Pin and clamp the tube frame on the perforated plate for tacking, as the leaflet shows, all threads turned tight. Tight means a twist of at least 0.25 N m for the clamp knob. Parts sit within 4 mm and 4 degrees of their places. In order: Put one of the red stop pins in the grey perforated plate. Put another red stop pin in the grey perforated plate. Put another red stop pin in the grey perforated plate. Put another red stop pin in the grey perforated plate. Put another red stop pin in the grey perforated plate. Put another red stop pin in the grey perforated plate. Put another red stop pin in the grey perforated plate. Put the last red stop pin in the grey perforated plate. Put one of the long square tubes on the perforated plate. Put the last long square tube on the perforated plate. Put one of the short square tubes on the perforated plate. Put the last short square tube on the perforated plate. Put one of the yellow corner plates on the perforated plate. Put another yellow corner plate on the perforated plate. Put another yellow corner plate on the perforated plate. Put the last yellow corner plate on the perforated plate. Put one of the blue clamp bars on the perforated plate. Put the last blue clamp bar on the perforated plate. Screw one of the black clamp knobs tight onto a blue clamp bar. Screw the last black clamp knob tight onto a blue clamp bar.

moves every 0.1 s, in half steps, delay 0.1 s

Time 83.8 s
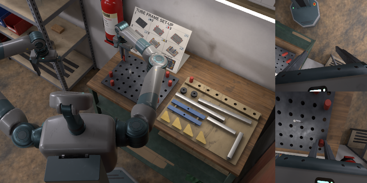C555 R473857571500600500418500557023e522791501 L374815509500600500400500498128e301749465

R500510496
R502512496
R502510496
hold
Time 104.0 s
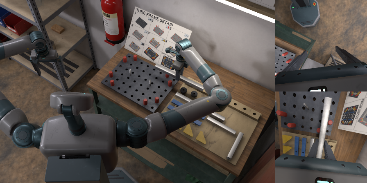C555 R551842523500600499555500583025e590786448 L375815509500600500400500498128e301749465

R364494590502502500500e416502626
R362496590502502500500
R364500588
R371512583502502500500
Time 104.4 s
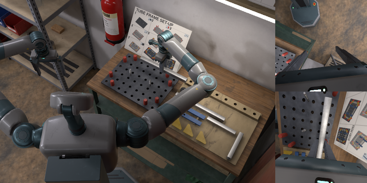C555 R528842539500600499556500583025e575787469 L374815509500600500400500498128e301749465

R385530574
R418552552
R453570529
R483572510
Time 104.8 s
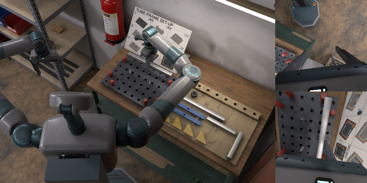C555 R512850550501600500557500582025e562791481 L374815509500600500400500498128e301749465

R498564504
R504548502
R506532505
R506520505
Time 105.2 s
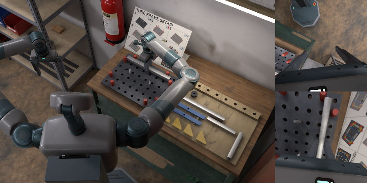C555 R512860551500600500557500582025e561795481 L374815509500600500400500498128e301749465

R506510505
R504504502
hold
hold
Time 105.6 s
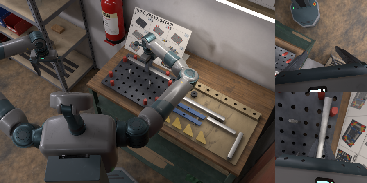C555 R512862552500600500557500582025e561796481 L374815508500600500400500498128e301749465

R500496498500500500500
hold
hold
R500498498500500500511
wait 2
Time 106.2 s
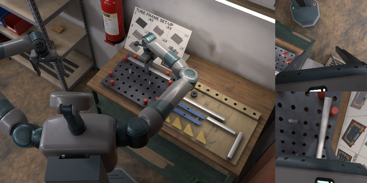C555 R513862552500600500557500582036e561796481 L374815509500600500400500498128e301749465

hold
R500490496
R500476496
R500450496
R500426496
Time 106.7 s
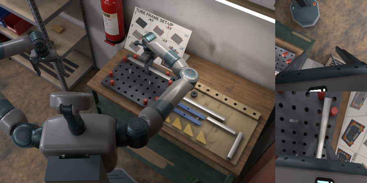C555 R513859552500600500557500582036e561795481 L374815509500600500400500498128e301749465

R512416485500500500505
R534422465
R561440438
R588460413
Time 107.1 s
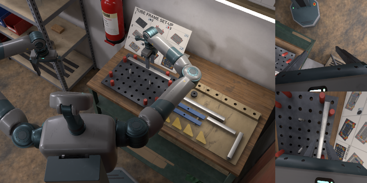C555 R517846547500600500557500582041e566789478 L374815509500600500400500498128e301749465

R606478397
R613492387
R615498384
R615502384
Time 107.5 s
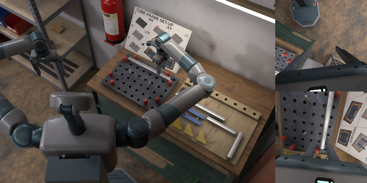C555 R535843529500600501557499582041e583788459 L374815508500600500400500498128e301749465

R615502382
R615502384
R613502383
R611502385
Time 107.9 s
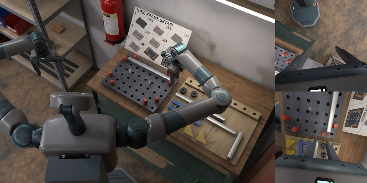C555 R555844510500600501557500582041e596786435 L374815508500600500400500498128e301749465

R602502394
R588500409
R568500431
R543500452
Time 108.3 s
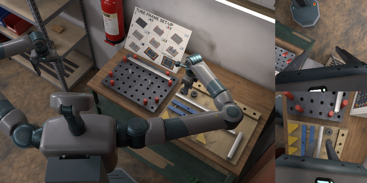C555 R571845494500600500557500582041e601782414 L375815508500600500400500498128e301749465

R523498472
R509498487
hold
hold
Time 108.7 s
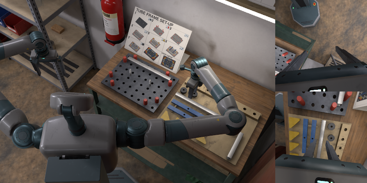C555 R574845491500600500557500582041e602781410 L374815509500600500400500498128e301749465

hold
R513496487
R529498477
R552510461
R563528454
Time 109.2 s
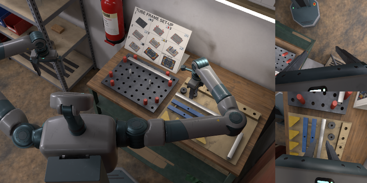C555 R577845489500600500557500582041e602780406 L375815509500600500400500498128e301749465

R557554458
R539570470
R520566484
R507546493
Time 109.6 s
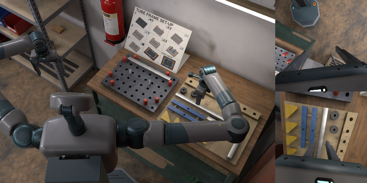C555 R586854482500600500557500582041e603779399 L375815508500600500400500498128e301749465

R500522496
R498508496
hold
hold
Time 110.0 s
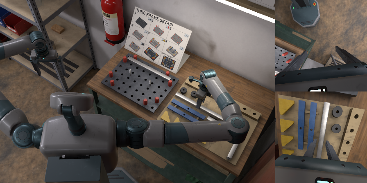C555 R587859482500600500557500582041e603779399 L374815509500600500400500498128e301749465

hold
R498510500
R498522500
R498536500
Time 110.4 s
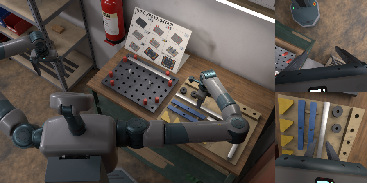C555 R587861482500600500557500582041e603779400 L374815509500600500400500498128e301749465

R500538498
R498532498
R498520498
R498508500
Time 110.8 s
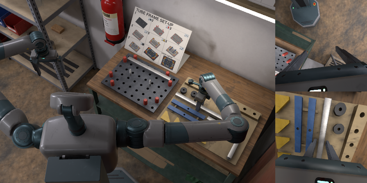C555 R587867482500600500557500582041e603780401 L375815509500600500400500498128e301749465

R498502498502500500460
hold
hold
hold
